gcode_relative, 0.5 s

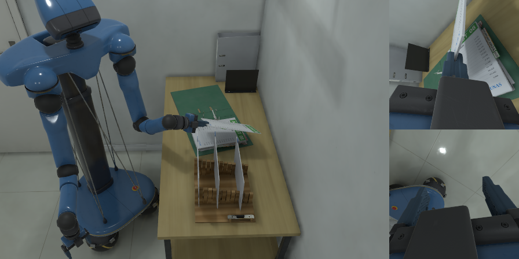R 459 -443 713, 0 0 -100, 0 -100 0, 94. L 510 376 982, 35 86 -38, 22 -47 -85, 2. Base. Camera 1364 -660 2155, -50 55 -67, 74 67 1

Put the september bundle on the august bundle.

T2 G91 G1 X-53.2 Y-2.2 Z-85.9 A22.7 B6.7 C12.1 S0.0
